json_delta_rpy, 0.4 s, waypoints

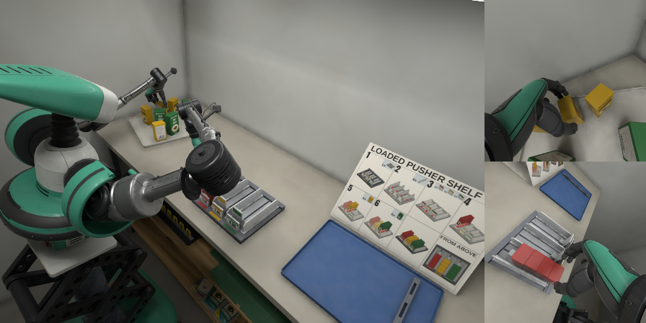R 404 -220 165, 5 16 -99, -5 -99 -16, 51, tips 15 14 124, 24 80 126, 6 80 125, -10 40 66, -22 39 60. L 668 437 93, 24 -3 -97, 3 -100 4, 63, tips 15 -8 124, 24 -86 126, 6 -86 126, -10 -40 66, -22 -39 59. Base. Camera -118 -769 772, 63 50 -60, 65 -75 6

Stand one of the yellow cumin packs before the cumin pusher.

{"right": {"thumb": {"thumb_x": 0.0, "thumb_y": -0.3, "thumb_z": 0.0}, "index": {"index_x": 0.0, "index_y": 0.5, "index_z": 0.0}, "middle": {"middle_x": 0.0, "middle_y": 0.5, "middle_z": 0.0}, "ring": {"ring_x": 0.0, "ring_y": 0.0, "ring_z": -0.2}, "little": {"little_x": 0.3, "little_y": 0.1, "little_z": -0.5}}, "left": {"grip": 0.50, "thumb": {"thumb_x": 0.1, "thumb_y": -7.8, "thumb_z": 0.0}, "index": {"index_x": 0.0, "index_y": 8.5, "index_z": 0.0}, "middle": {"middle_x": 0.0, "middle_y": 9.5, "middle_z": 0.1}, "ring": {"ring_x": 0.0, "ring_y": 0.0, "ring_z": -0.6}, "little": {"little_x": 0.2, "little_y": 0.0, "little_z": 0.1}}, "base": {"forward": -0.1, "left": -0.1, "turn_left": 0.0}}
